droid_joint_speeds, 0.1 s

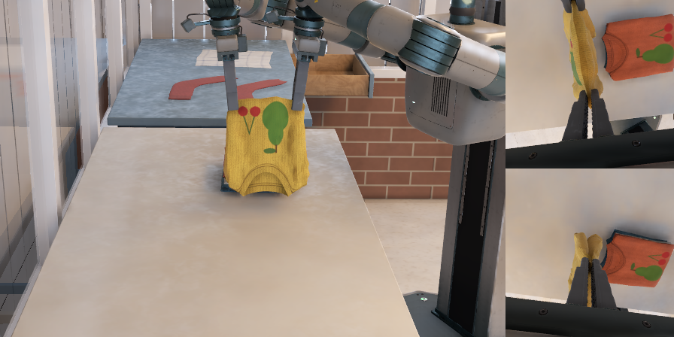R joints 107 7 -87 55 -73 104 -104, 696 -13 253, -9 4 -99, -41 -91 0, 6. L joints 110 23 -85 102 106 -95 57, 560 46 252, 9 -4 -99, -41 -91 0, 7. Torso joints 591. Base. Camera 1506 1687 792, -43 -84 -35, -89 45 2

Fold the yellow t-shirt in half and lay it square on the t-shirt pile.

[0.00, -0.01, 0.00, -0.02, 0.00, 0.00, -0.01, 1.00, 0.00, 0.00, 0.00, -0.01, 0.00, 0.00, -0.01, 1.00, 0.000, 0.000, 0.000, 0.00]
